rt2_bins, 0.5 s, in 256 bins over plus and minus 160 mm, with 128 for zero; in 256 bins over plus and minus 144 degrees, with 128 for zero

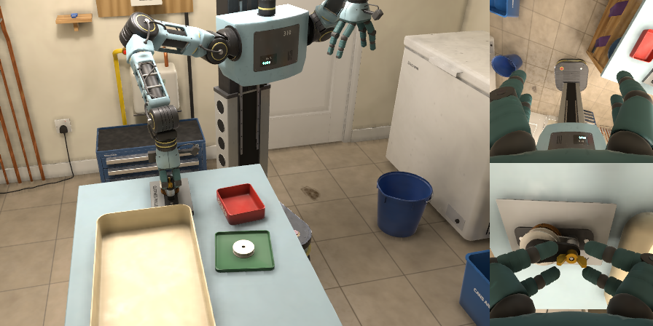R 349 -548 68, 0 0 -100, 95 -32 0, 27, tips 19 -22 109, 19 22 109, -19 21 109, -19 -22 109. L 475 2 421, 0 0 -100, 0 -100 0, 112, tips 19 66 131, 19 -66 131, -19 -66 131, -19 66 131. Base. Camera 1460 -1008 859, -72 47 -52, 54 84 0

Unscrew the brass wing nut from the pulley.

0 128 128 128 128 128 71 192 128 128 128 128 127 129 128 128 128 128 129 128 128 128 128 128 128 128 0 128 128 128 128 128 128 128 128 128 128 128 128 128 128 128
